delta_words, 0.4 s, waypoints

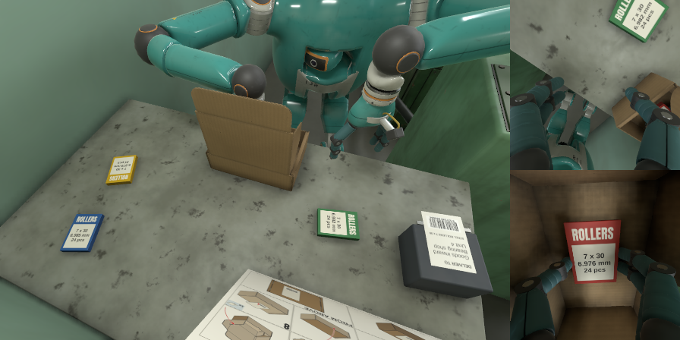R -31 554 452, -1 100 1, 34 0 94, 62, tips 0 -41 145, 12 38 146, -12 38 146. L 213 460 381, 0 100 -1, -97 -1 -26, 90, tips 0 54 146, 12 -53 147, -12 -53 147. Base. Camera 1378, -4 81 58, 100 5 0

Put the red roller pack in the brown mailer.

R left 1 down 1 tipaway 0 close 15t500526494i500479496m500479496 L right 0 open 1t500500500i500500500m500500500 B500500500
